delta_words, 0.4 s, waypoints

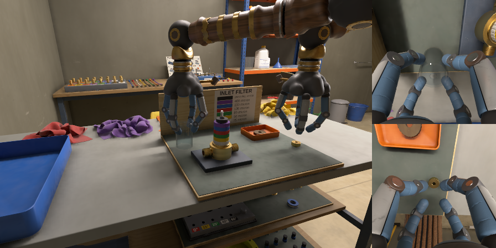R 372 243 669, 0 100 0, 92 0 -39, 40, tips 0 -30 179, 30 0 179, 0 30 179, -30 0 179. L -10 240 682, 0 100 0, 88 0 -48, 53, tips 0 35 181, 37 0 181, 0 -38 181, -36 0 181. Camera 331, -1 33 95, 100 2 0

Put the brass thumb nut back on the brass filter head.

R right 0 open 1t500500500i500500500m500500500r500500500 L up 14 tipaway 0 close 16t500491495i486500493m500512493r514499493
